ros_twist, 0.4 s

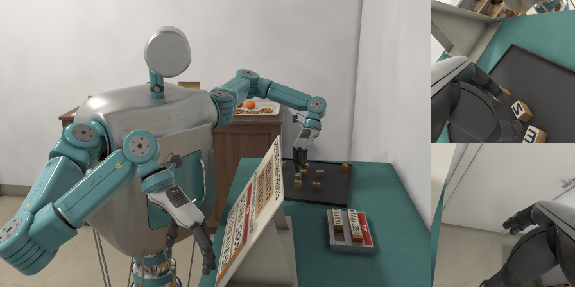R 468 -239 176, 0 0 -100, 100 0 0, 96, tips 15 -12 123, 21 106 124, 4 106 125. L 209 518 59, 1 0 -100, -22 98 -1, 18, tips 15 -24 124, 15 -70 125, 6 -43 74. Base. Camera 1032 -710 650, -68 66 -32, 71 71 -3

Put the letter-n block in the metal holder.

right_twist: {linear: {x: 0.000, y: 0.000, z: 0.000}, angular: {x: 0.00, y: 0.00, z: 0.00}}
right_gripper: {position: 0.096}
right_thumb: {thumb_x: 0.000, thumb_y: 0.000, thumb_z: 0.000}
right_index: {index_x: 0.000, index_y: 0.000, index_z: 0.000}
right_middle: {middle_x: 0.000, middle_y: 0.000, middle_z: 0.000}
left_twist: {linear: {x: -0.003, y: 0.002, z: -0.002}, angular: {x: 0.01, y: -0.01, z: 0.02}}
left_gripper: {position: 0.018}
left_thumb: {thumb_x: 0.000, thumb_y: 0.000, thumb_z: 0.000}
left_index: {index_x: 0.000, index_y: 0.000, index_z: 0.000}
left_middle: {middle_x: 0.000, middle_y: 0.000, middle_z: 0.000}
cmd_vel: {linear: {x: 0.000, y: 0.000}, angular: {z: 0.000}}
